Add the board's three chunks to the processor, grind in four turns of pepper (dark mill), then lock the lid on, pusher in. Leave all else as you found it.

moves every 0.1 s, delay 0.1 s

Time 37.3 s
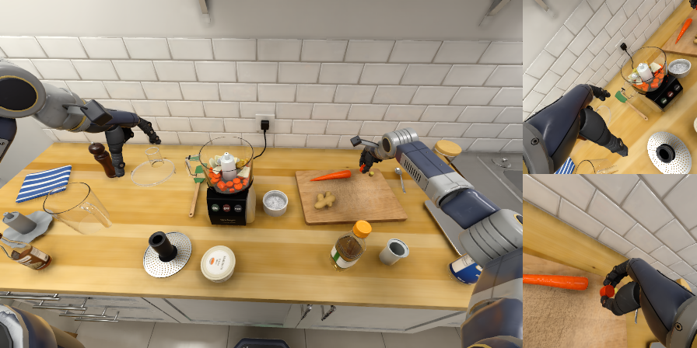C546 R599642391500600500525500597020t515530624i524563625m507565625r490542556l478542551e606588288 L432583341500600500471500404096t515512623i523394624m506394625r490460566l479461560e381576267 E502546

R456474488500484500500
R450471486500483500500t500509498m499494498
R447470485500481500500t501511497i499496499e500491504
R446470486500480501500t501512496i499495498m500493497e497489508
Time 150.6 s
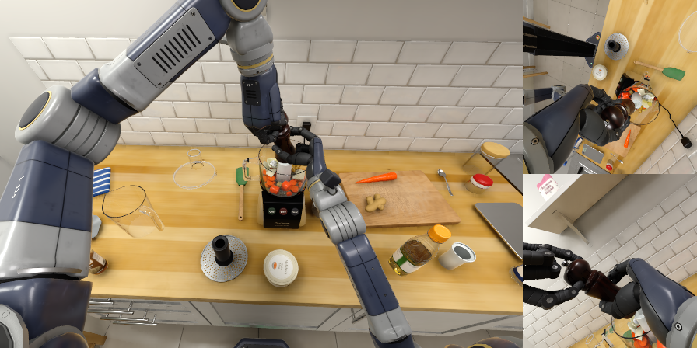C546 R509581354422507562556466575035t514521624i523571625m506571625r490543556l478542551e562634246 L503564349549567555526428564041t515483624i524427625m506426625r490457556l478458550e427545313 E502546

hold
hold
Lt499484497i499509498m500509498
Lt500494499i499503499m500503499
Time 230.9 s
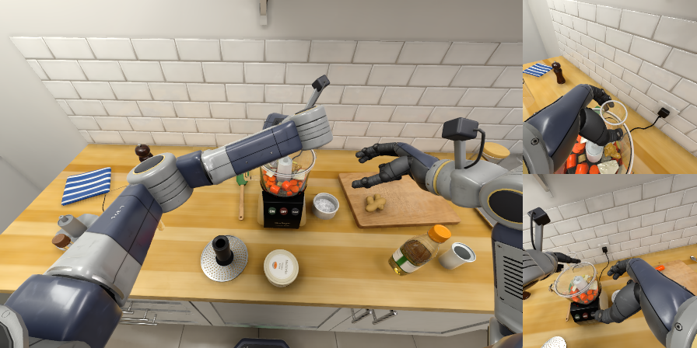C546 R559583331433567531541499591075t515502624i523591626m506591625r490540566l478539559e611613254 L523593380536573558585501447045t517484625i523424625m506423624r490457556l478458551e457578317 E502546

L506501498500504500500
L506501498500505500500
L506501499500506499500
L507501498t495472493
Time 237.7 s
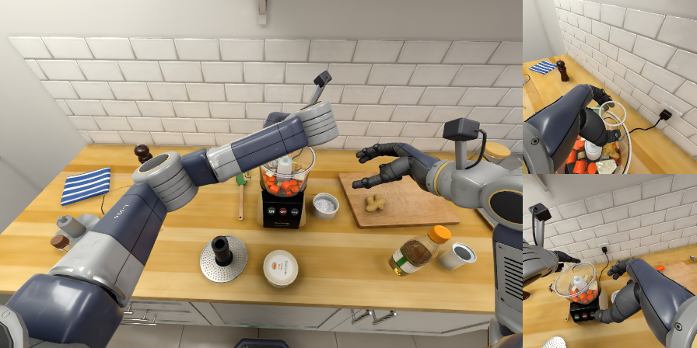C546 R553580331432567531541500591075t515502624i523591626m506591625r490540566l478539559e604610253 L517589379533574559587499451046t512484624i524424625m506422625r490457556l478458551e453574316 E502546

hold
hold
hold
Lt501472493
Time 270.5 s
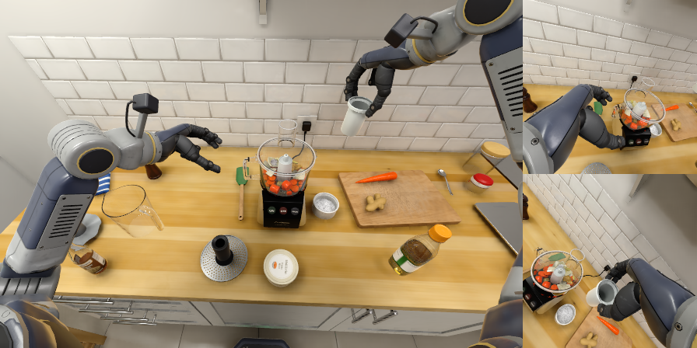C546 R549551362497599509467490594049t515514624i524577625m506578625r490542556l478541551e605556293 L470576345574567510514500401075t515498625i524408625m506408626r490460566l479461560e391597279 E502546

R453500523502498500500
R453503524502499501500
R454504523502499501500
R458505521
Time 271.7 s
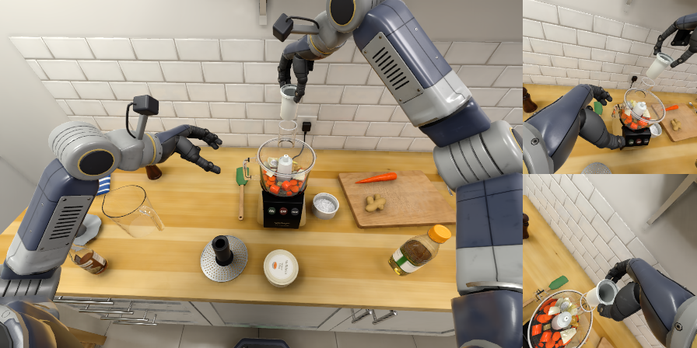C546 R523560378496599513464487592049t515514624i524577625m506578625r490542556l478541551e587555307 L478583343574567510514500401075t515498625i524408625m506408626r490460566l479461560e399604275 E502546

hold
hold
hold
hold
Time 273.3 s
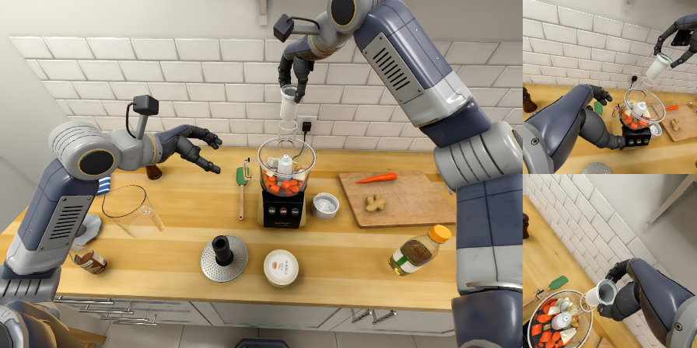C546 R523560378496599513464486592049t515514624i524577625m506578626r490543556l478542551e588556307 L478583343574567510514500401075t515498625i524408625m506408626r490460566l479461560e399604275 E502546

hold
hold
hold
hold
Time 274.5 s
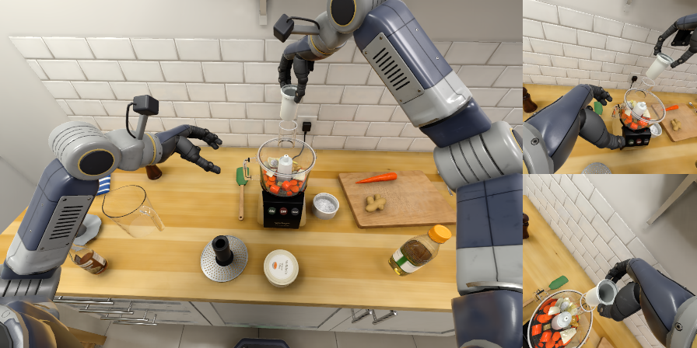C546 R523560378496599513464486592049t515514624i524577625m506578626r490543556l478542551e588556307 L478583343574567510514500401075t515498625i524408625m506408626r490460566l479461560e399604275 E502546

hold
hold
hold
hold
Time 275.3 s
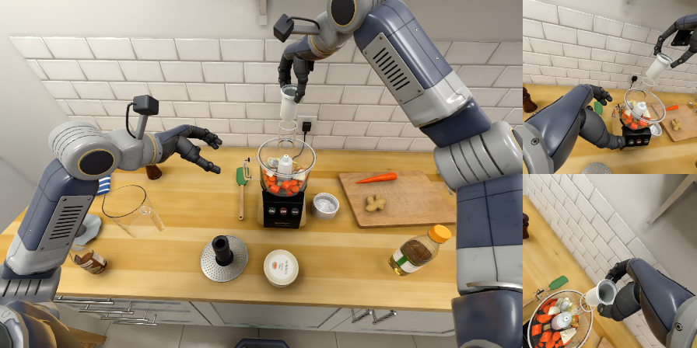C546 R523560378496599513464486592049t515514624i524577625m506578626r490543556l478542551e588556307 L478583343574567510514500401075t515498625i524408625m506408626r490460566l479461560e399604275 E502546

hold
hold
hold
hold
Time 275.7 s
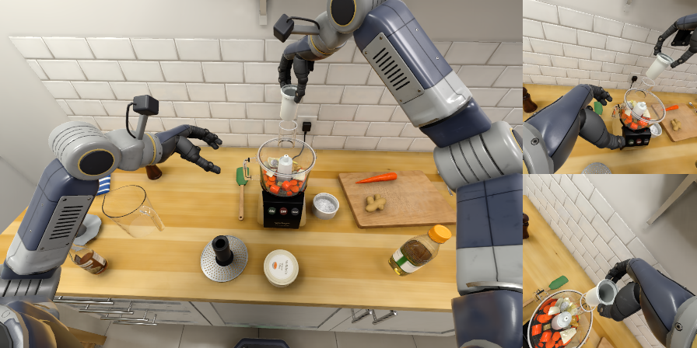C546 R523560378496599513464486592049t515514624i524577625m506578626r490543556l478542551e588556307 L478583343574567510514500401075t515498625i524408625m506408626r490460566l479461560e399604275 E502546

hold
hold
hold
hold
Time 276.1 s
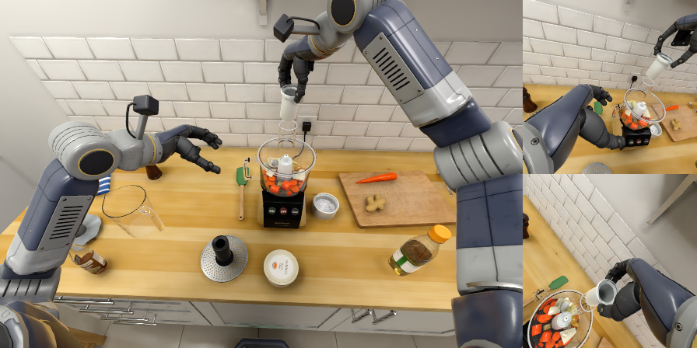C546 R523560378496599513464486592049t515514624i524577625m506578626r490543556l478542551e588556307 L478583343574567510514500401075t515498625i524408625m506408626r490460566l479461560e399604275 E502546

hold
hold
hold
hold
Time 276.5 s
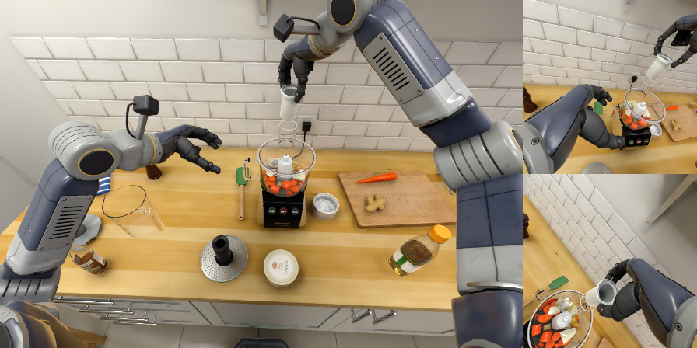C546 R523560378496599513464486592049t515514624i524577625m506578626r490543556l478542551e588556307 L478583343574567510514500401075t515498625i524408625m506408626r490460566l479461560e399604275 E502546

hold
hold
hold
hold
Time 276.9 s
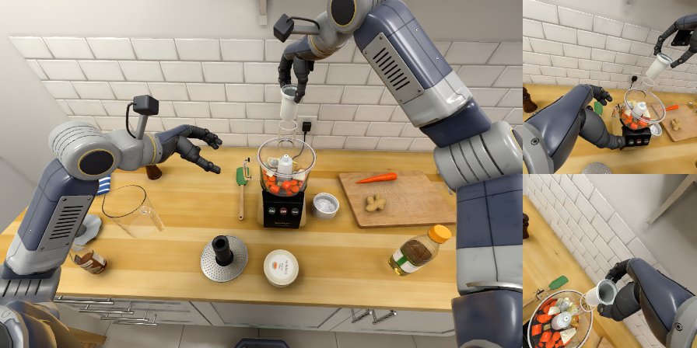C546 R523560378496599513464486592049t515514624i524577625m506578626r490543556l478542551e588556307 L478583343574567510514500401075t515498625i524408625m506408626r490460566l479461560e399604275 E502546

hold
hold
hold
hold
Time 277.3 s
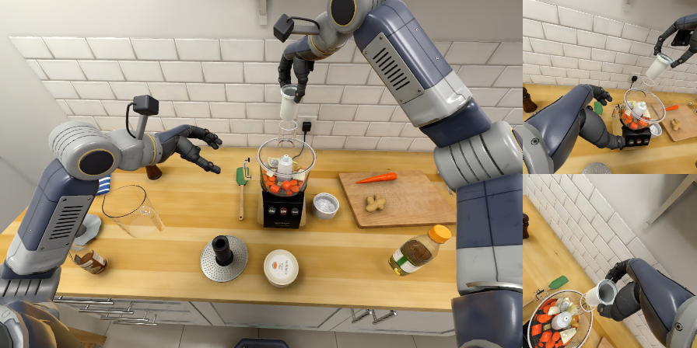C546 R523560378496599513464486592049t515514624i524577625m506578626r490543556l478542551e588556307 L478583343574567510514500401075t515498625i524408625m506408626r490460566l479461560e399604275 E502546

hold
hold
hold
hold
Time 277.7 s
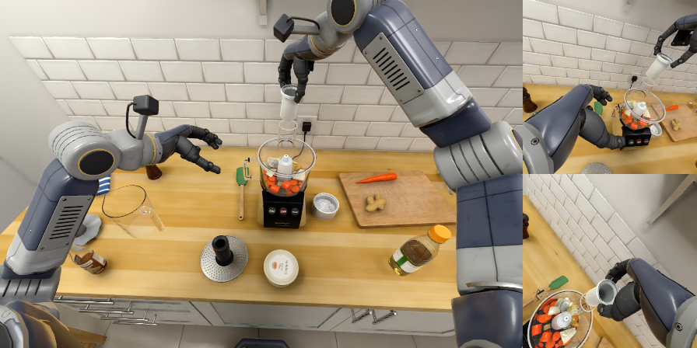C546 R523560378496599513464486592049t515514624i524577625m506578626r490543556l478542551e588556307 L478583343574567510514500401075t515498625i524408625m506408626r490460566l479461560e399604275 E502546

hold
hold
hold
hold
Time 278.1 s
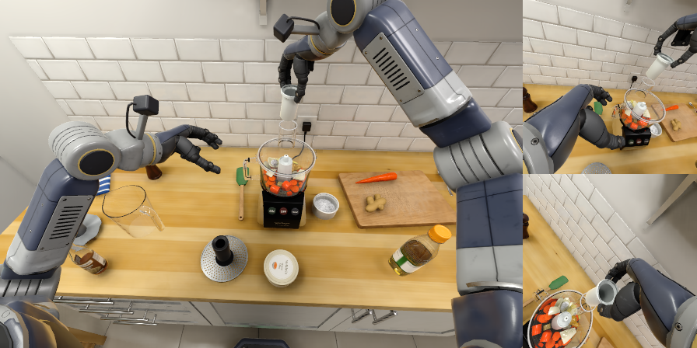C546 R523560378496599513464486592049t515514624i524577625m506578626r490543556l478542551e588556307 L478583343574567510514500401075t515498625i524408625m506408626r490460566l479461560e399604275 E502546

hold
R500505499
R500510499
R501511499
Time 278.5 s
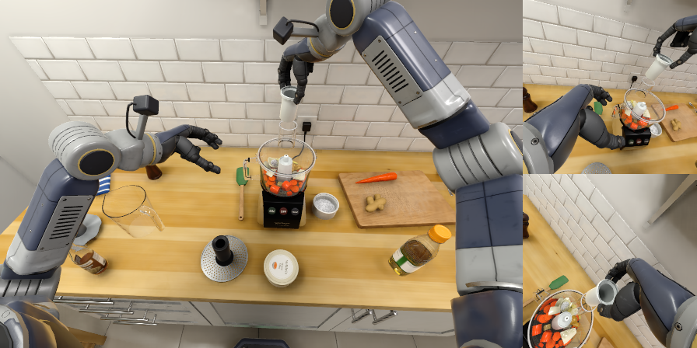C546 R523562378496599513464487592049t515514624i524577625m506578626r490543556l478542551e588556307 L478583343574567510514500401075t515498625i524408625m506408626r490460566l479461560e399604275 E502546

R501509499
R501508498
R501506497499500499500
R501504497498500499500
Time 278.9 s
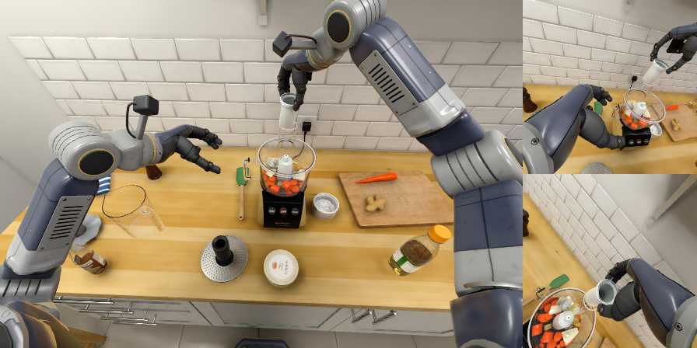C546 R523566378496599513464487592049t515514624i524577625m506578626r490543556l478542551e589559307 L478583343574567510514500401075t515498625i524408625m506408626r490460566l479461560e399604275 E502546

R501503497497500499500
R500503500495500499500
R499504503494500499500
R499507504494500499500
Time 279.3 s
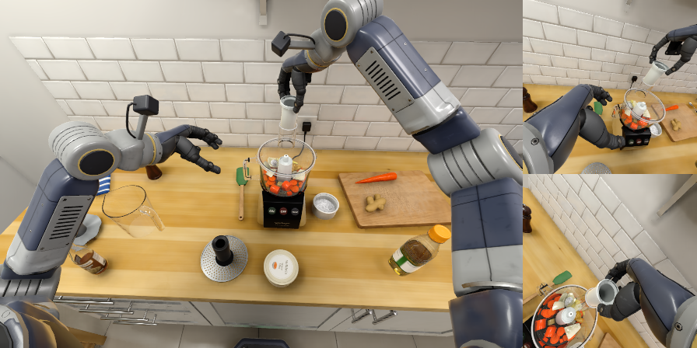C546 R523567378497600507464492593049t515514624i524577625m506578626r490543556l478542551e587559308 L478583343574567510514500401075t515498625i524408625m506408626r490460566l479461560e399604275 E502546

R499511503495500499500
R499516502496499499500 L501500499
R500515502497500499500t500511498i500493499m500491498
R501517500t499507499i500495499m501492498
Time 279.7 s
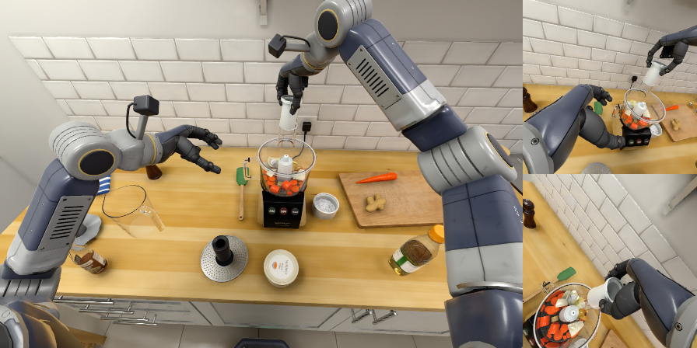C546 R523572380499600500464499593036t516522623i523571625m506575625r490543556l478542551e584559309 L478583343574567510514500401075t515498625i524408625m506408626r490460566l479461560e399604275 E502546

R501520498t499505500i500498500m501493499
R501520498t499502500i500501500m500495499e505511498
R502518499t500501500i500502500r500500501e506509497
R502514498t500501500i500502500m499496499r500499502l501499502
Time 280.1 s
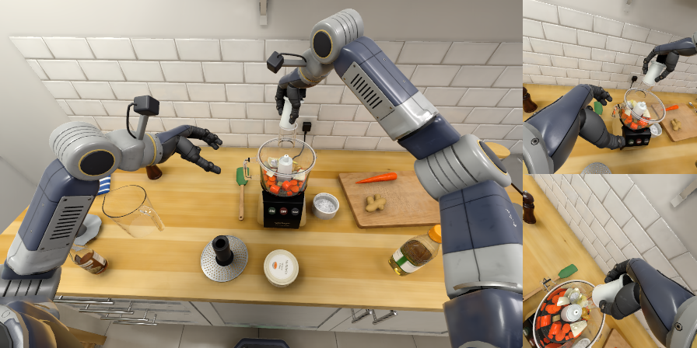C546 R523579380499600499464500593037t515520624i524570625m507575625r490543556l478542551e585563309 L478583343574567510514500401075t515498625i524408625m506408626r490460566l479461560e399604275 E502546

R501510498t501500500r500499504l501499503
R499507497i500501501r500499505l501499503
Rt500499501m500497500r500499506l501499503
Rt500499500r500499506l501499503
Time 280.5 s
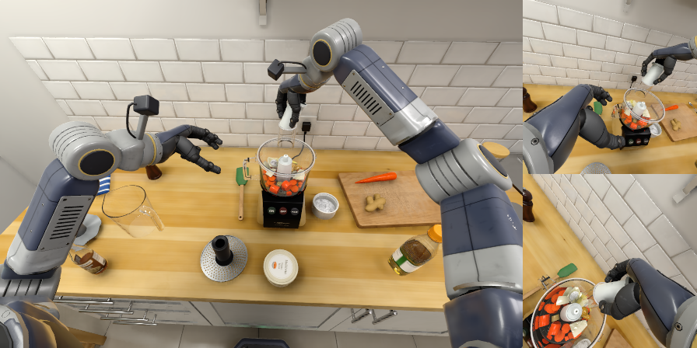C546 R514580378499600500464500593039t515520624i524572625m506576625r490542556l478540554e577563307 L469582341574567510514500401075t515498625i524408625m506408626r490460566l479461560e390603274 E502546

Rr501499507
Ri500502500m500498499r501499511l500499504
Rr501499512
Rm500497499r500500513l500500502
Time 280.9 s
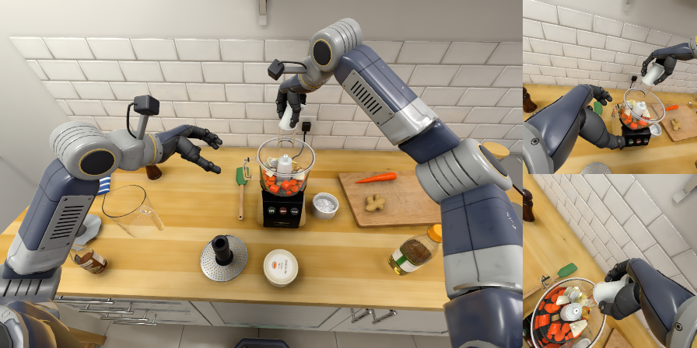C546 R514580378499600500464500593041t515519624i524573625m506577626r490540557l478539558e577563307 L469582341574567510514500401075t515498625i524408625m506408626r490460566l479461560e390603274 E502546

Rr500501514l501500501
Rm500495499r500501514
Rm499494499r500503513
Rm499493498r500503513
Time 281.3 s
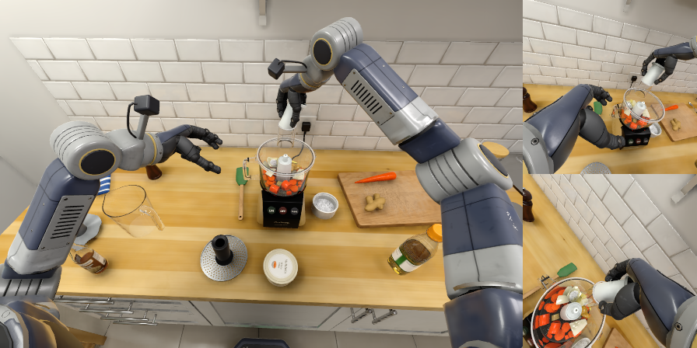C546 R514579379499600500465499593042t515519624i524575625m507578626r491539561l479539559e576563308 L469582341574567510514500401075t515498625i524408625m506408626r490460566l479461560e390603275 E502546

Rr499503512
Rm500492498r499502511
hold
Rm500491498r499502510
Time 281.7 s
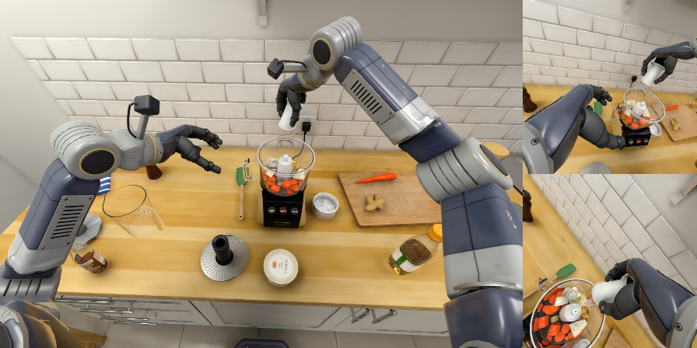C546 R514579379500600501465499594042t515519624i524574625m507578626r491540566l479539559e577563308 L469582341574567510514500401075t515498625i524408625m506408626r490460566l479461560e390603275 E502546

hold
Rm499490497
hold
Rm499489497r499502507
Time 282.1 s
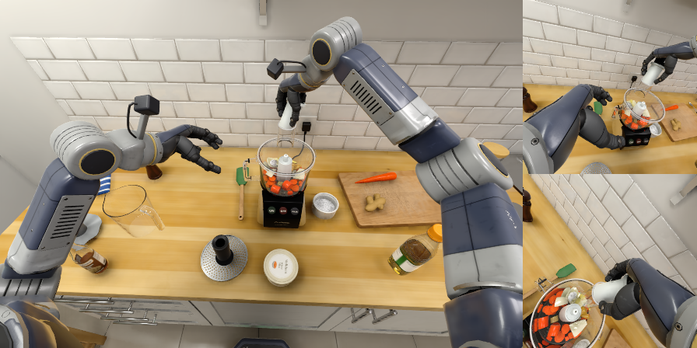C546 R514579379500600502465499594042t515519624i524574625m507577626r490539567l479539559e577563308 L469582341574567510514500401075t515498625i524408625m506408626r490460566l479461560e390603275 E502546

hold
Rm499488497
Rm499488496r499502506
Rm499487496
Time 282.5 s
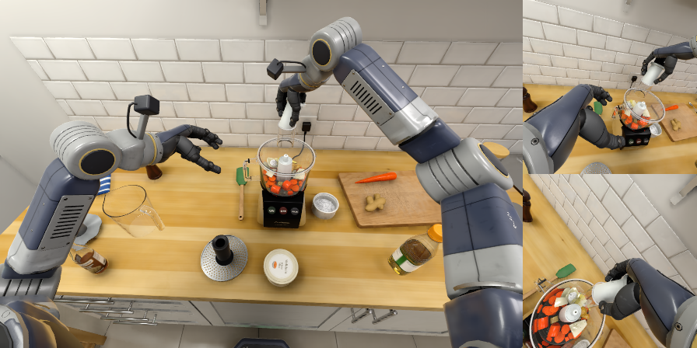C546 R523580381500600502465498594042t515519624i524574625m506577626r490539567l479539559e586564309 L478583343574567510514500401075t515498625i524408625m506408626r490460566l479461560e399604276 E502546

hold
R499510498r499502505
Rm499486496
hold
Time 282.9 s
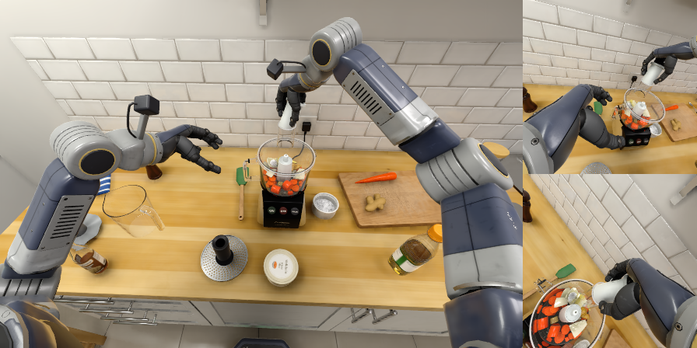C546 R523580381500600502465498594041t515519624i524574625m506577626r490540567l479539559e586564309 L478583343574567510514500401075t515498625i524408625m506408626r490460566l479461560e399604276 E502546

Rm500486495r499502505
Rm500486495r499502504
hold
Rm499485495
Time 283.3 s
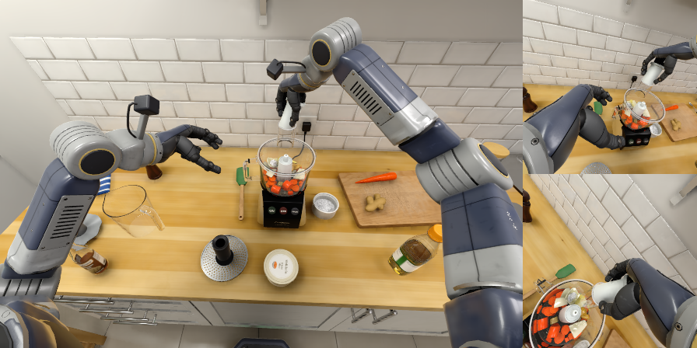C546 R523580381500600502465498594041t515519624i524574625m507576626r490540567l479539559e586564309 L478583343574567510514500401075t515498625i524408625m506408626r490460566l479461560e399604276 E502546

hold
hold
Rm499485495
Rm499484495r500501504
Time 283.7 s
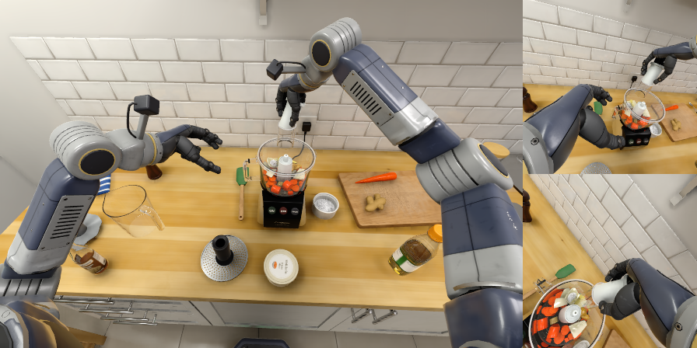C546 R523581381500600502465498594041t515519624i524574625m507576626r490540567l479539559e586564309 L478583343574567510514500401075t515498625i524408625m506408626r490460566l479461560e399604276 E502546

Rm499484494
Rr500501503
Rm499484494
hold
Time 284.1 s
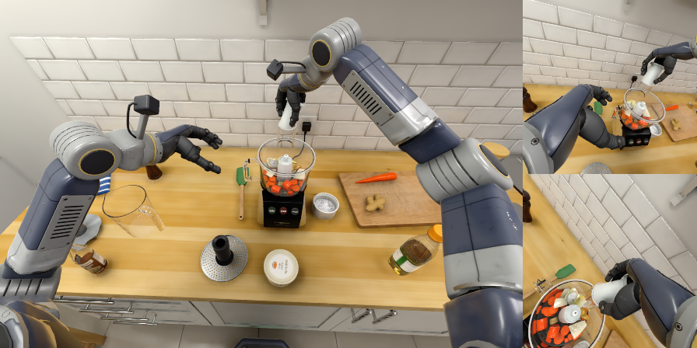C546 R523581381500600502465498593041t515519624i524574625m506575625r490540566l479539559e586564309 L478583343574567510514500401075t515498625i524408625m506408626r490460566l479461560e399604276 E502546

Rr499502503
Rm499484494
hold
hold
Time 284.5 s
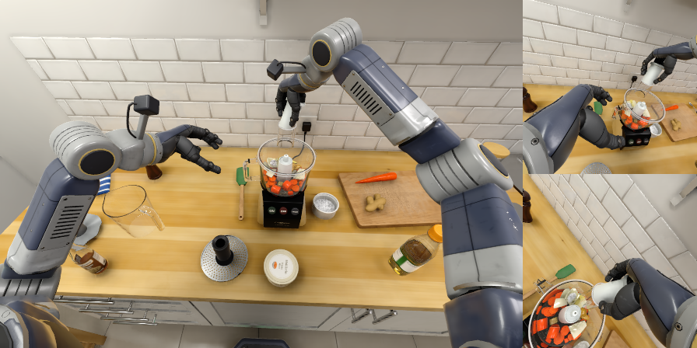C546 R523581381500600502465498593041t515519624i524574625m506575625r490540566l479539559e586564309 L478583343574567510514500401075t515498625i524408625m506408626r490460566l479461560e399604276 E502546

Rm500483494
hold
hold
Rm499483494
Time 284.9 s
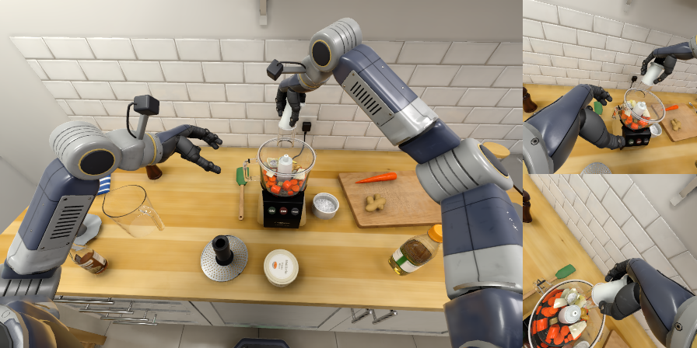C546 R523581381500600502465498594041t515519624i524574625m507575625r490540566l479539559e586564309 L478583343574567510514500401075t515498625i524408625m506408626r490460566l479461560e399604276 E502546

hold
hold
hold
hold
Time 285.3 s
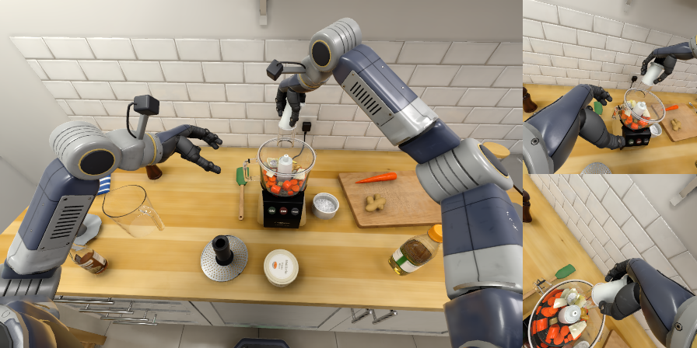C546 R523581381500600502465498594041t515519624i524574625m507575625r490540566l479539559e586564309 L478583343574567510514500401075t515498625i524408625m506408626r490460566l479461560e399604276 E502546

hold
Rr499501503
hold
Rm499482493
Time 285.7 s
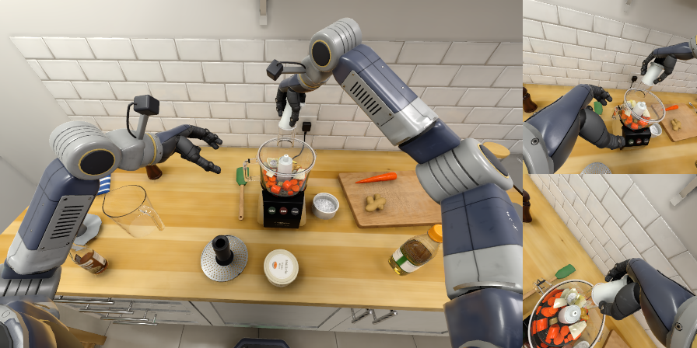C546 R523581381500600502465498594041t515519624i524574625m507575625r490540566l479539559e586564309 L478583343574567510514500401075t515498625i524408625m506408626r490460566l479461560e399604276 E502546

hold
hold
hold
hold
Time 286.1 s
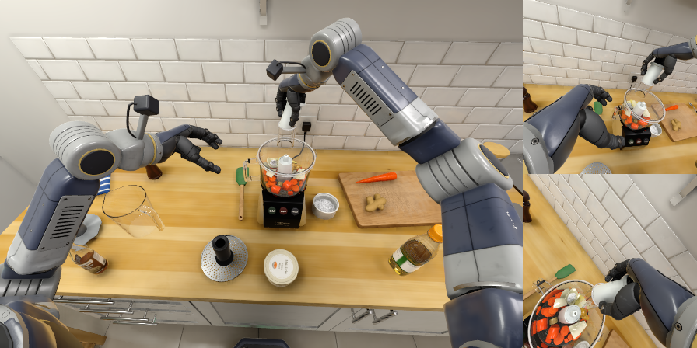C546 R523581381500600502465498594041t515519624i524574625m507575625r490540566l479539559e586564309 L478583343574567510514500401075t515498625i524408625m506408626r490460566l479461560e399604276 E502546

hold
hold
Rr500501502
hold
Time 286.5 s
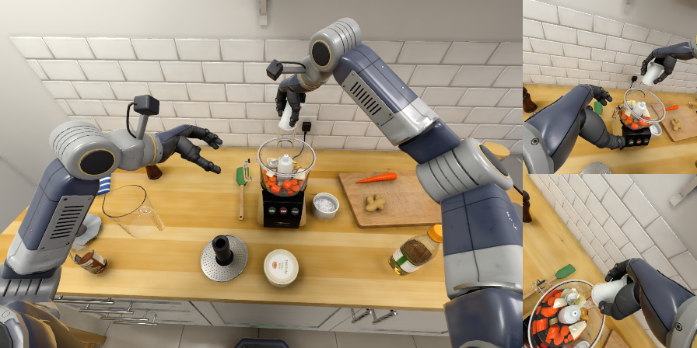C546 R523581381500600502465498594041t515519624i524574625m506575625r490540566l479539559e586564309 L478583343574567510514500401075t515498625i524408625m506408626r490460566l479461560e399604276 E502546

hold
hold
hold
Rm499482493
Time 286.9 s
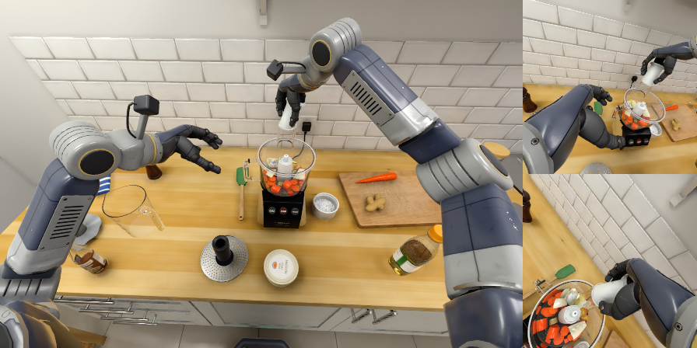C546 R523581381500600503464498593041t515519624i524574625m506575625r490540566l479539559e586564309 L478583343574567510514500401075t515498625i524408625m506408626r490460566l479461560e399604276 E502546

hold
hold
hold
hold
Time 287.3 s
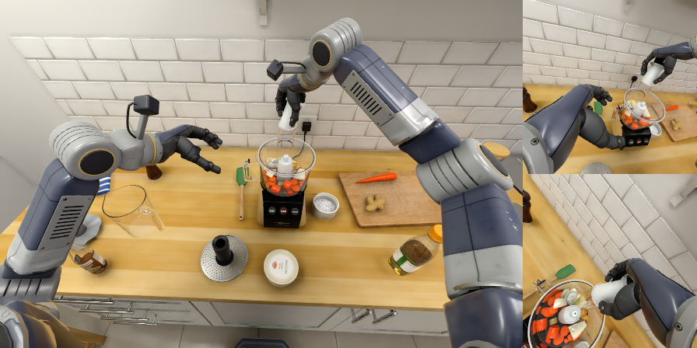C546 R523581381500600503464498593041t515519624i524574625m506575625r490540566l479539559e586564309 L478583343574567510514500401075t515498625i524408625m506408626r490460566l479461560e399604276 E502546

Rr499501502
hold
hold
hold
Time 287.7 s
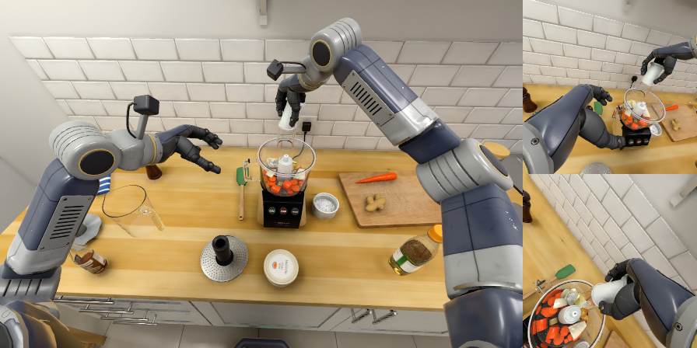C546 R523581381500600503465498593041t515519624i524574625m506575625r490540566l479539559e586564309 L478583343574567510514500401075t515498625i524408625m506408626r490460566l479461560e399604276 E502546

Rt500501501
hold
hold
Rt500501500
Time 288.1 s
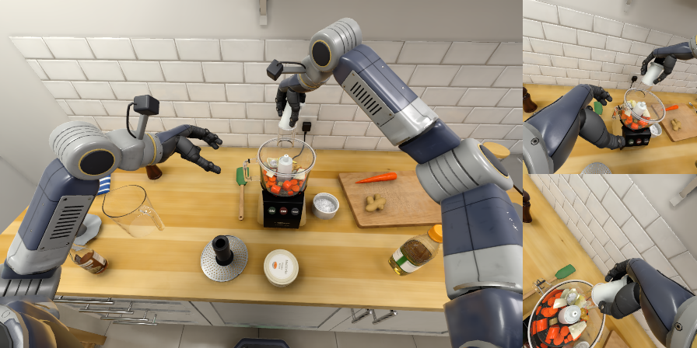C546 R523581381500600503465498594041t515519625i524574625m506574625r490540566l479539559e586564309 L478583343574567510514500401075t515498625i524408625m506408626r490460566l479461560e399604276 E502546

hold
hold
hold
Rr499502502
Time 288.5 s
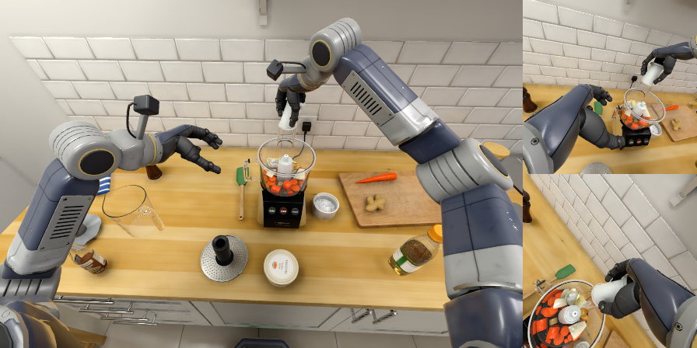C546 R523581381500600502465498594041t515519625i524574625m506574625r490540566l479539559e586564309 L478583343574567510514500401075t515498625i524408625m506408626r490460566l479461560e399604276 E502546

Rt500501499
hold
Rr499501503
hold
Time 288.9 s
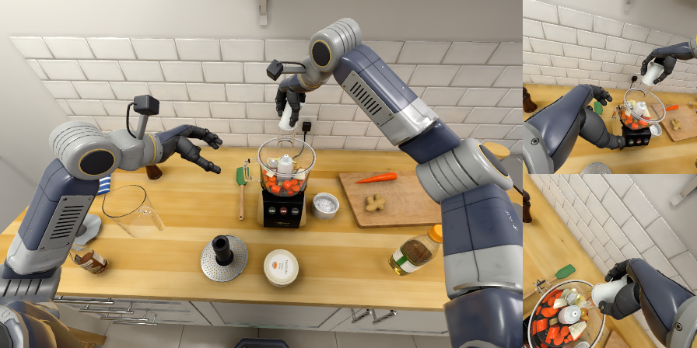C546 R523581381500600502465498594041t515519624i524574625m506575625r490541565l479539559e586564309 L478583343574567510514500401075t515498625i524408625m506408626r490460566l479461560e399604276 E502546

hold
hold
Rm499482492
hold
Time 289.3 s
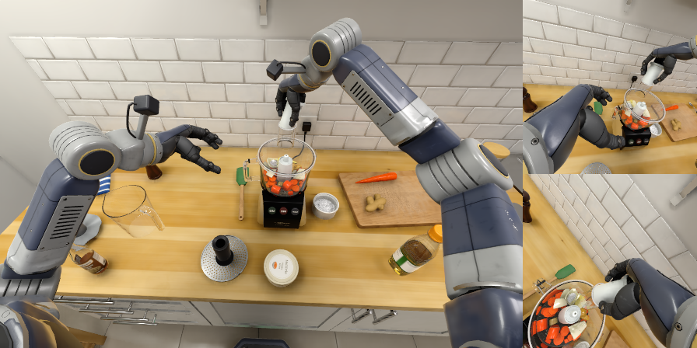C546 R523581381500600502465498594041t515519624i524574625m506575625r490541566l479539559e586564309 L478583343574567510514500401075t515498625i524408625m506408626r490460566l479461560e399604276 E502546

Rt501502500
Rr500500504
hold
hold
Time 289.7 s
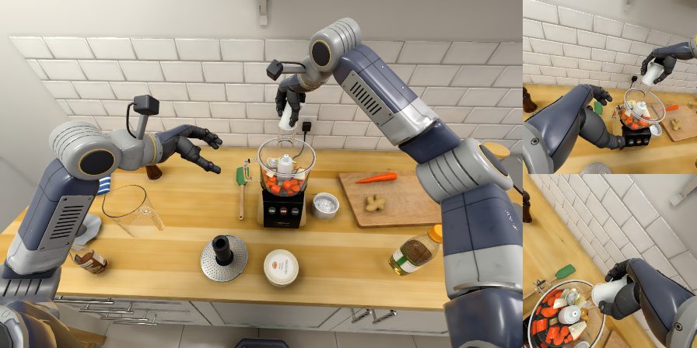C546 R523581381500600502465498594040t515519624i524574625m506574625r490540566l479539559e586564309 L478583343574567510514500401075t515498625i524408625m506408626r490460566l479461560e399604276 E502546

hold
hold
hold
Rm500482493
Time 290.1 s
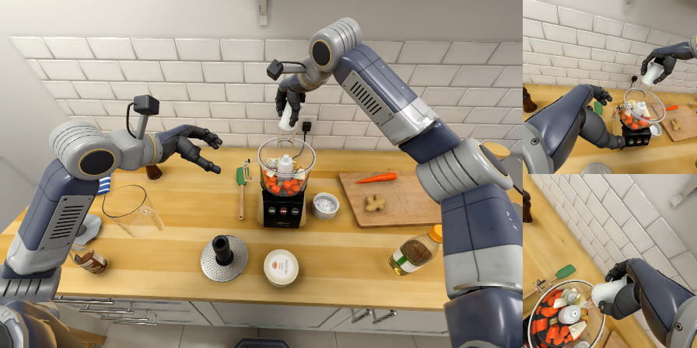C546 R523581381500600502464498593040t515519624i524574625m506574625r490540566l479539559e586564309 L478583343574567510514500401075t515498625i524408625m506408626r490460566l479461560e399604276 E502546

Rt500502501
hold
hold
hold
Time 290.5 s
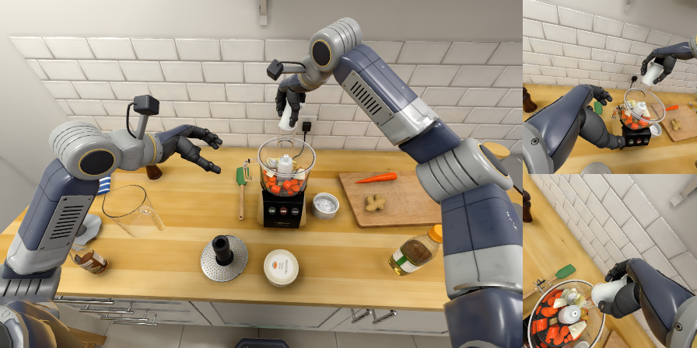C546 R523581381500600502464498593040t515519625i524574625m507574625r490540566l479539559e586564309 L478583343574567510514500401075t515498625i524408625m506408626r490460566l479461560e399604276 E502546

Rt500501499
hold
hold
hold
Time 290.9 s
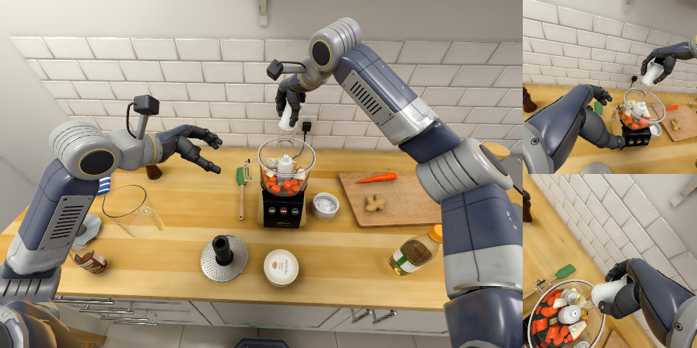C546 R523581381500600502464498593041t515519624i524574625m507574625r490540566l479539559e586564309 L478583343574567510514500401075t515498625i524408625m506408626r490460566l479461560e399604276 E502546

hold
hold
Rm498482493
Rt499502500
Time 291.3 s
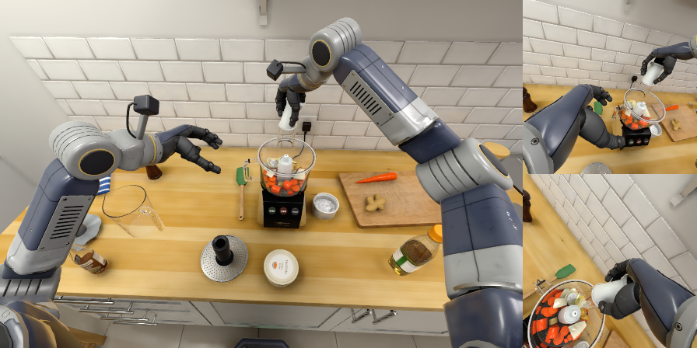C546 R523581381500600502464498593041t515519624i524574625m507574625r490540566l479539559e586564309 L478583343574567510514500401075t515498625i524408625m506408626r490460566l479461560e399604276 E502546

Rr499501504
hold
hold
hold
